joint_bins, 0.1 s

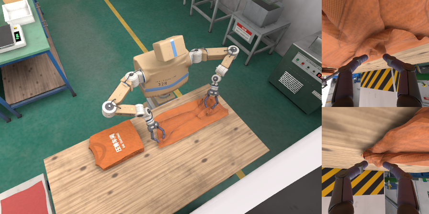R joints 97 59 -110 136 -43 -49 43, 442 -254 847, 71 18 -68, -24 97 0, 35, tips 0 -26 146, 0 25 146. L joints 106 71 -110 140 -44 -20 19, 380 237 864, 49 -42 -76, 65 76 0, 36, tips 0 26 146, 0 -26 147. Torso joints 403. Base. Camera 966 -543 2178, -49 26 -83, 46 89 1

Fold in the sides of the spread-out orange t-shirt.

131 130 129 128 126 135 126 72 128 128 128 128 128 128 131 128 129 128 123 132 130 72 128 128 128 128 128 128 128 128 128 128
